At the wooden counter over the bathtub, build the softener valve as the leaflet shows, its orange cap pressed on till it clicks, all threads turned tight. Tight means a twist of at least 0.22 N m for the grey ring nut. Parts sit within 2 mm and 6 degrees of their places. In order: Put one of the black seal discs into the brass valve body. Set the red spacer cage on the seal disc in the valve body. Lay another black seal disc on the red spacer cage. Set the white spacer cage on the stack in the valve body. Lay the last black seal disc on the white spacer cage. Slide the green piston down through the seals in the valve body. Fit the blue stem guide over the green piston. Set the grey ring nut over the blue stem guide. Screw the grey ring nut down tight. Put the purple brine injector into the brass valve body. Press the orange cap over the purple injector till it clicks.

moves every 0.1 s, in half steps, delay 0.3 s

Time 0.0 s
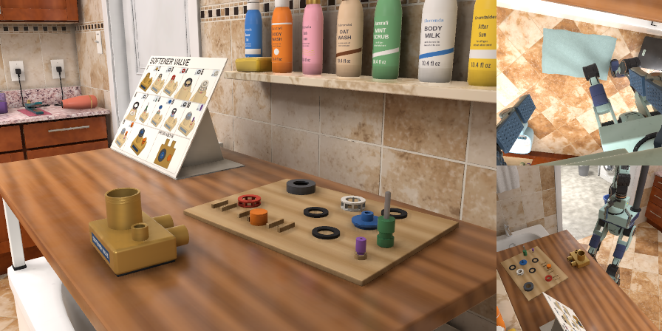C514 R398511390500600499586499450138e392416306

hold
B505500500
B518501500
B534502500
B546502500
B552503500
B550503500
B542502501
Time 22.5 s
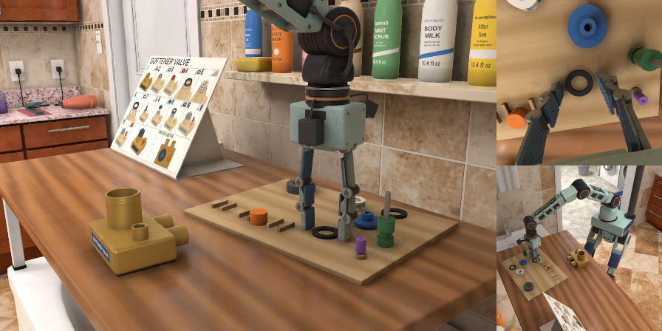C514 R526568424500600500574500432046e456461384

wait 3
R497482499
R487462499
R463444498
R438440497
R420444497
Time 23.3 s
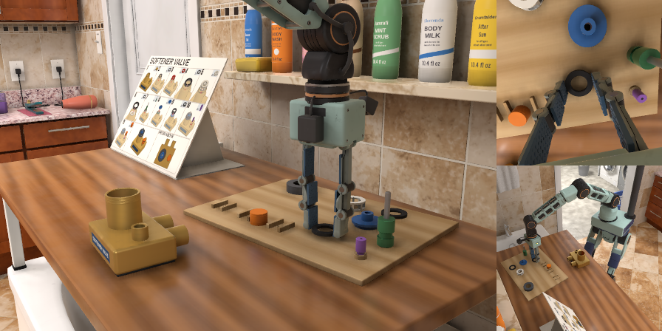C514 R525565424500600500574500432042e455458383

R410454496
R406462494
R403466493
R403470493
R401474494
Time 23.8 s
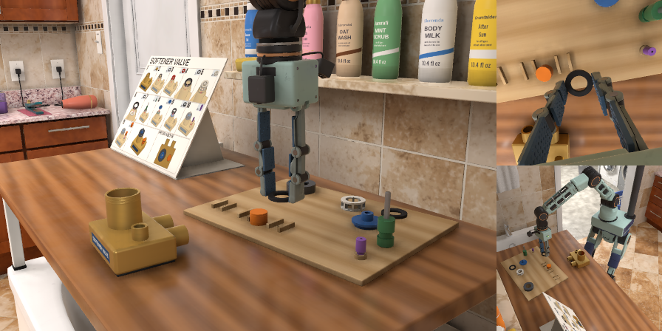C514 R504551423501600501574499432042e438440377

R401478494
R400482496
R400484496
R400488496e451476468
R401494494
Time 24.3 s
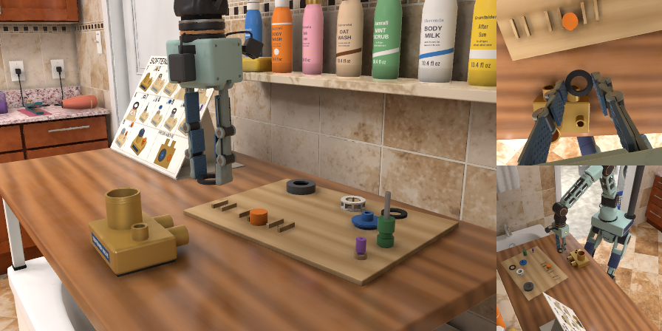C514 R477544421501600500574499432042e422428368

R406500494
R427510494499500503500
R453518497
R478518500
R496510500
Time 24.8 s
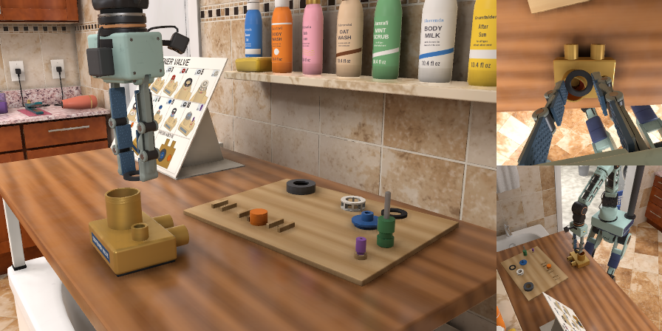C514 R452543420501600500574499432042e411423359

R500504500
hold
hold
hold
R502506499
R502512499500498500500
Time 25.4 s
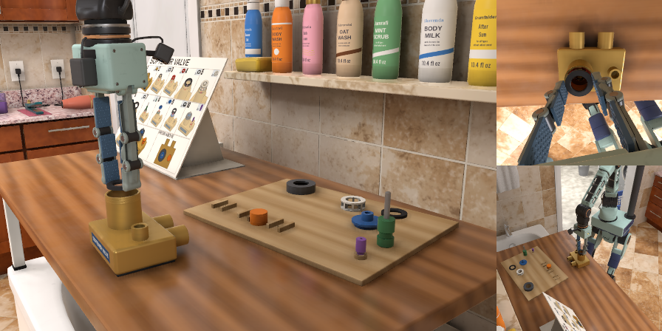C514 R450546420500600500574500432042e411423360

R502514499
R500510500
R499506498
hold
hold
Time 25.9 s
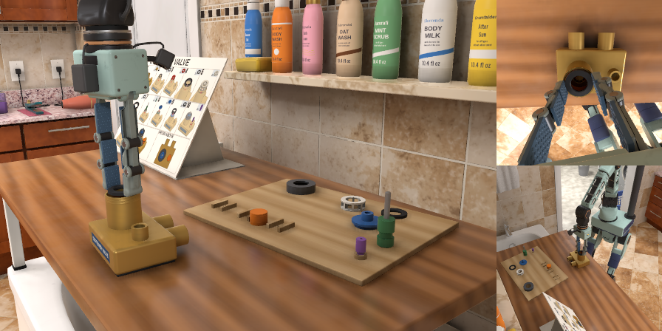C514 R450548420500600500574500433042e411424361

hold
R500502500500500500510
hold
hold
hold
hold
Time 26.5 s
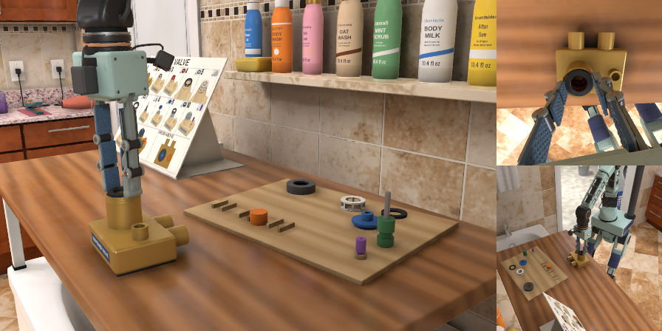C514 R450548420500600500574499433051e411424361

hold
R500476500502502499500
R507454503503506498500
R540456515505508497500
R578476528506510494500
R600494538506512494500
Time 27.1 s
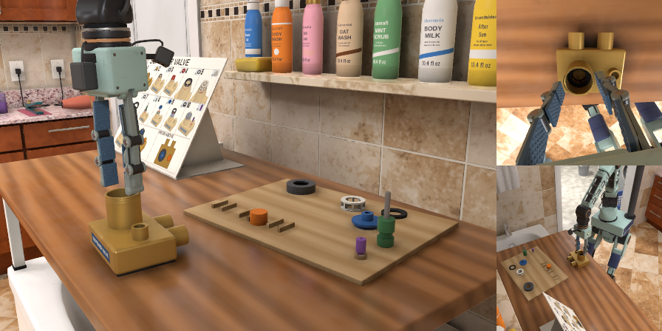C514 R450543420501600501573500432052e411422358

R606502539506512494505
R606506539507512493500
R606510539506512491500
R603510538506510491500
R604512540506510491500
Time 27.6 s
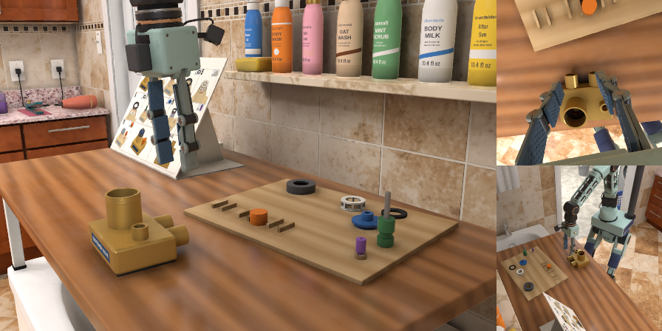C514 R475541429506600506565500424057e419428368

R604516540508512490500
R603518538508512490500
R604518540506512491500
R606520539506510491500
R603524538506510491500
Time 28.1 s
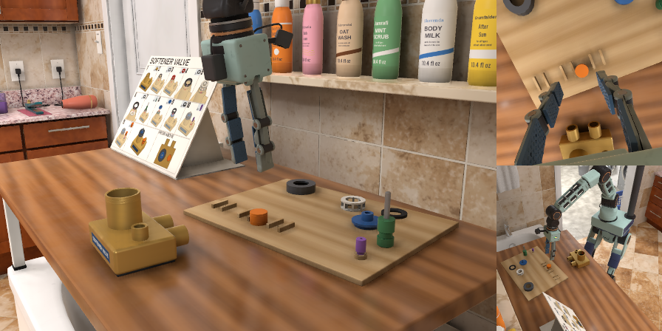C514 R503545439514599509557500418057e432440380

R600526538506512491500
R598530537504512495500
R595536537502512496500
R571542526502508496500
R544540517503506498500
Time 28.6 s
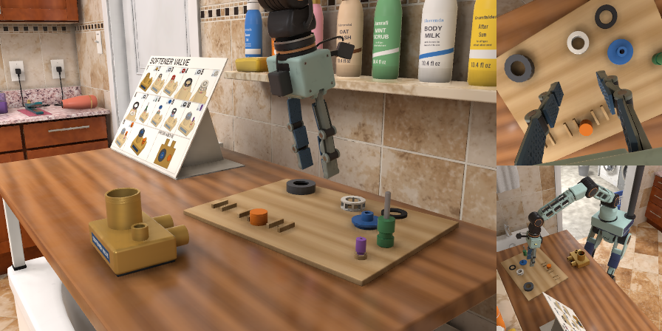C514 R531552449520597510548499412057e449461389

R519522511
R508508505
hold
hold
R498512501
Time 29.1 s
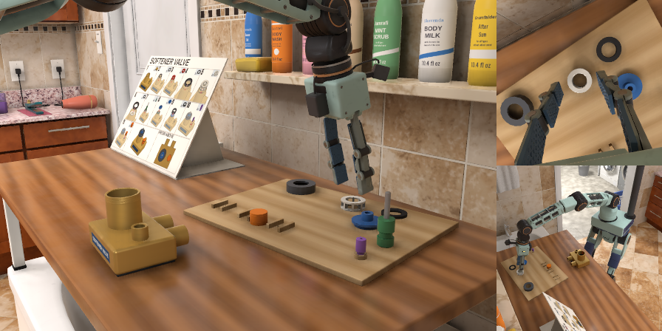C514 R542559453521597510543500410057e459476391

R498524501
R500530500
R500526500
R500518500
R498512501
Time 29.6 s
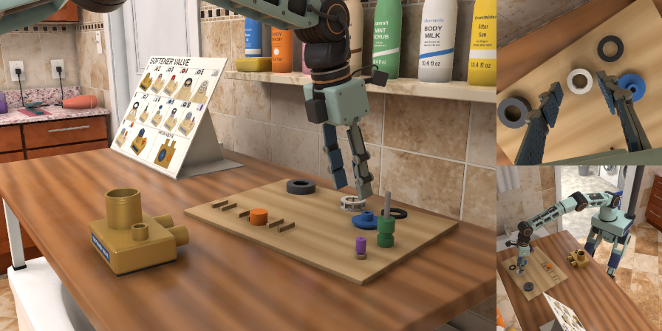C514 R542563453522597511544500410057e459477392

hold
R500502500
hold
hold
R500500500500500500479
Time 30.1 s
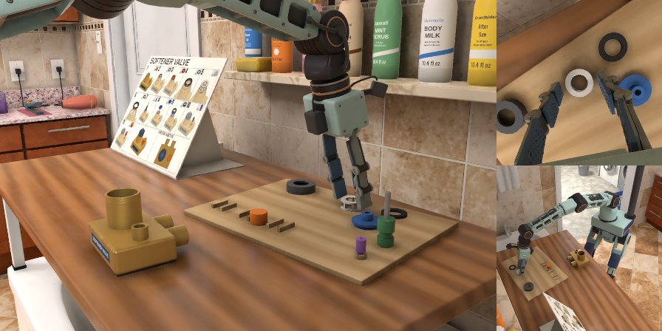C514 R542566453522597511544500410057e459478392

hold
hold
hold
hold
hold
hold
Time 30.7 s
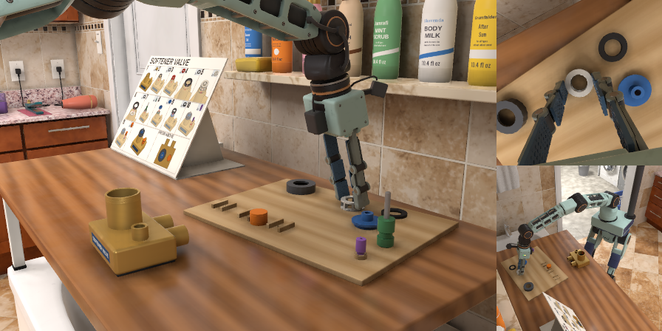C514 R542566453522597511544500410042e459478392

hold
R494478499
R484454494
R457438485e451426501
R431438473e429404496
R413444468
R405454463
R402464463
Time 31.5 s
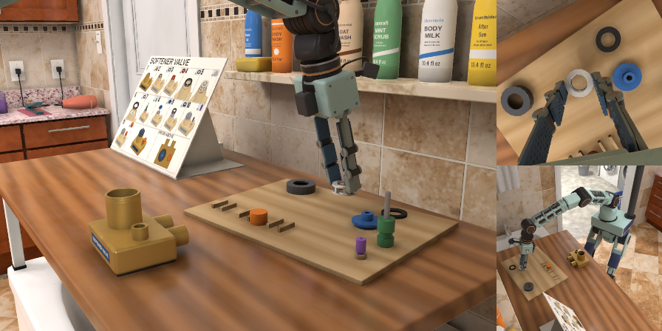C514 R533555450522597512544501410042e449463391

R400468462
R397470462
R398474463
R397476462
R397478462
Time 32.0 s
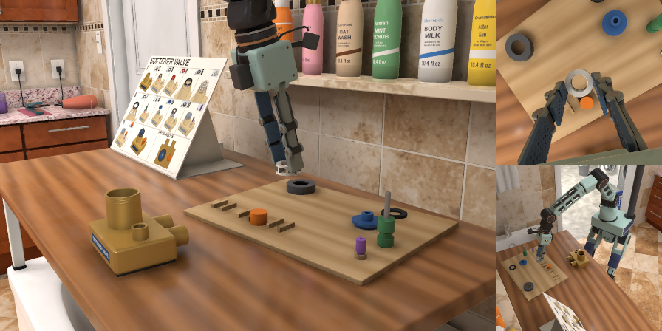C514 R506544440523597512544501410042e428440382

R397482462
R398484463
R395486463
R395486463497502502500
R397488462
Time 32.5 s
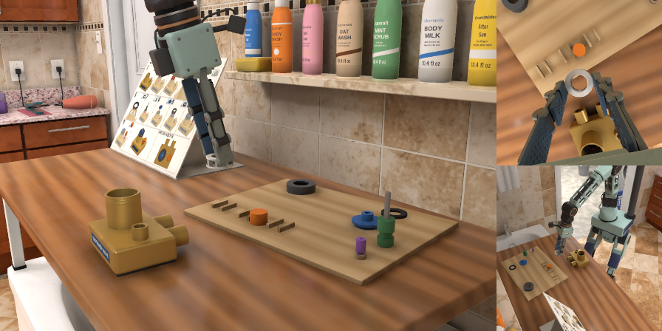C514 R478539430523597512544500410042e411426366

R401492464
R419498471
R444504479
R470508491
R491508497
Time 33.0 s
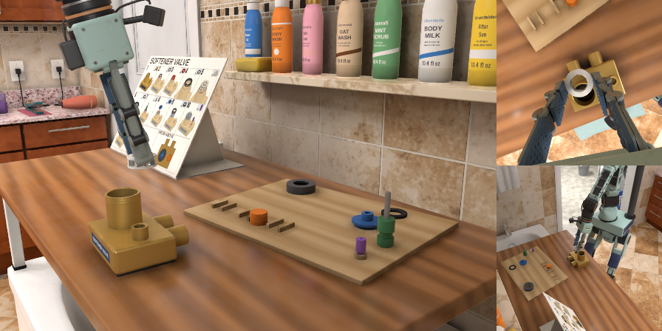C514 R452536421523597511543500410042e403419348

hold
hold
hold
R501508502501498502500
R501516502
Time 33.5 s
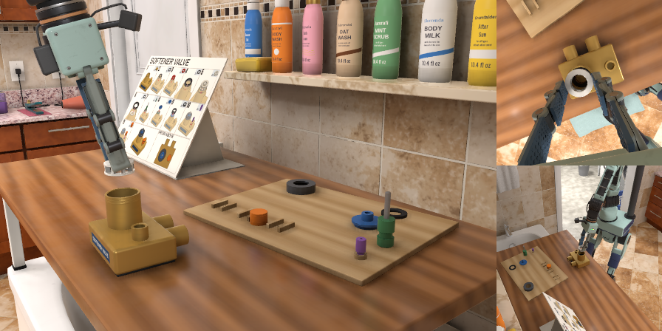C514 R448537419522597510543499410042e403418347

R501520502
R498520501
R500516500
R500510500
hold
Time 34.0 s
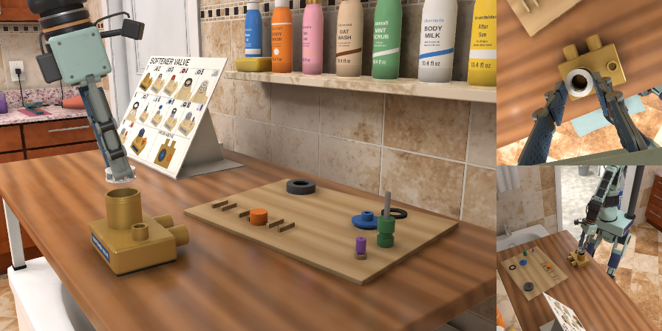C514 R448541420521597510544500410042e403419349

R500502500
hold
hold
R501504497
R501510497500502500500
R499512498
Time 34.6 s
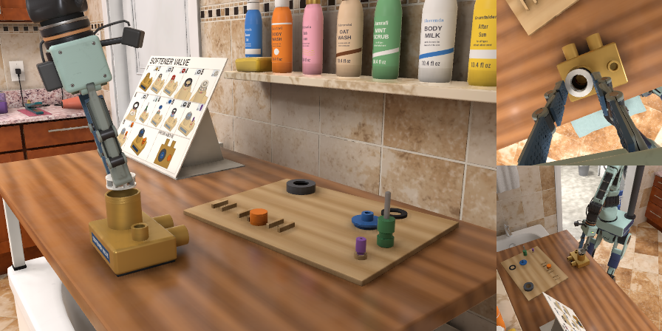C514 R448543420521597511544500410042e402420351

R500510500
R500512500
R500512500
R500508500
hold
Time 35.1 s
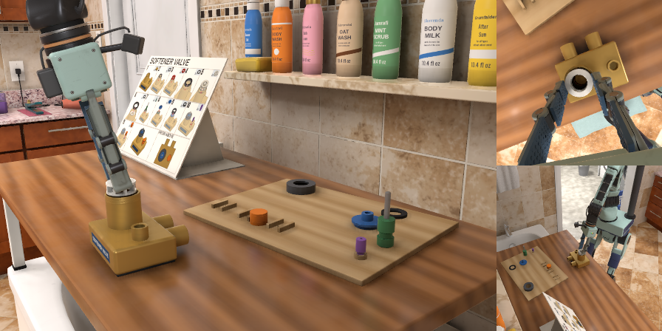C514 R448546419522597510543500410042e402420353

hold
hold
R498494497
R498486497
R499480498
R500482500
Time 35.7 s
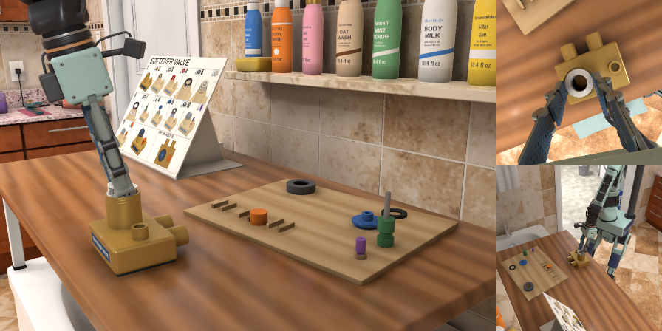C514 R449546419522597511543500410042e402420353

R501488502
hold
R500500500
hold
hold
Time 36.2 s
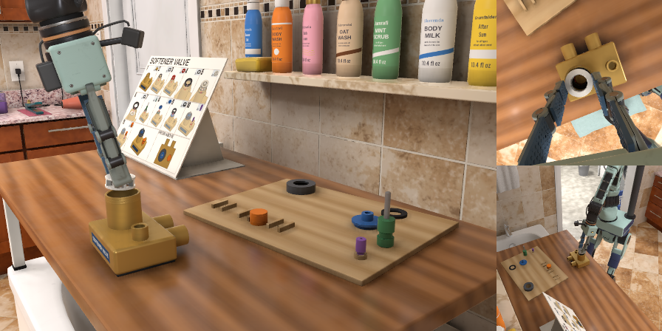C514 R449542419521597510543500410042e402419350

hold
R500502500501500494500
R498506501505500490500
R497506502507500488500
R497506499505500490500
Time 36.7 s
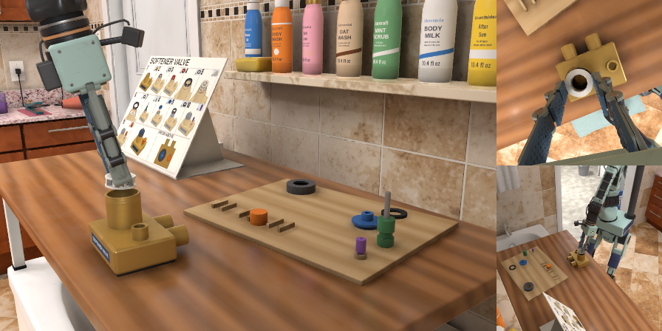C514 R449543419523597511543500410042e402419350

hold
hold
hold
R501504502
R501506502
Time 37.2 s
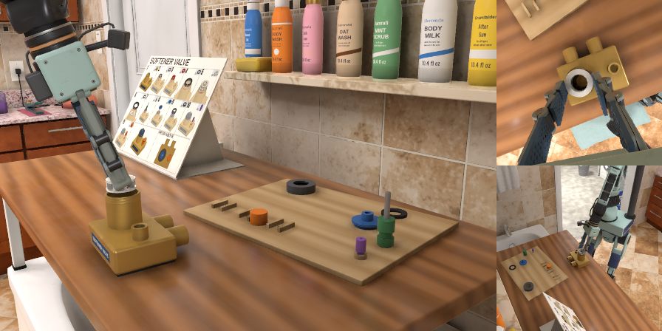C514 R448544419530594514543500410042e400419349

R501508502e492504510
R500510500e492504510
R499510498e495502508
R500510500e497502507
Re497502507
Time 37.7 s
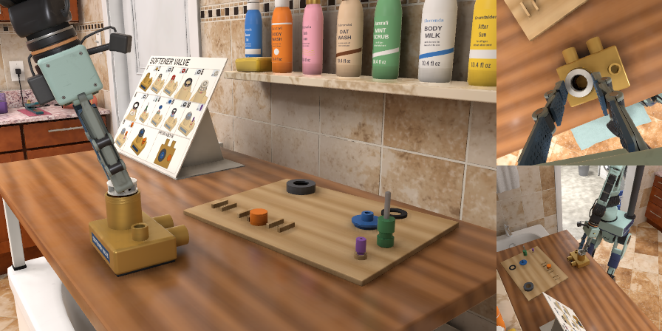C514 R448546419530594514543500410042e399420351

R500502500
hold
hold
R500500500500500500510
hold
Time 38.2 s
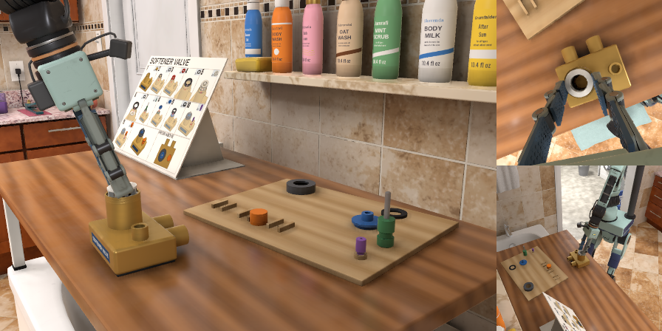C514 R448547419530594514543500410042e399420352

hold
hold
hold
hold
R500478500
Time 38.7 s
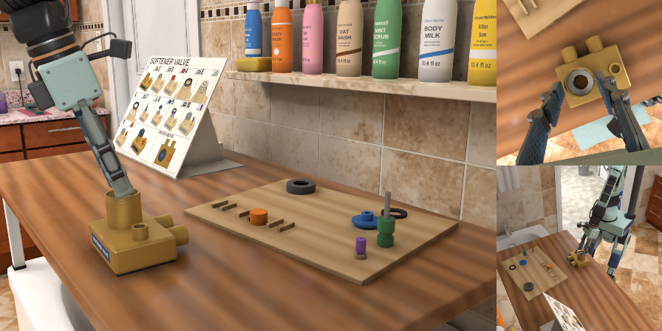C514 R448547419530594514543500410052e399420352

R506456501500498500500
R535456506
R569470515498498501500
R591486523
R599498524500498500505
R602506525
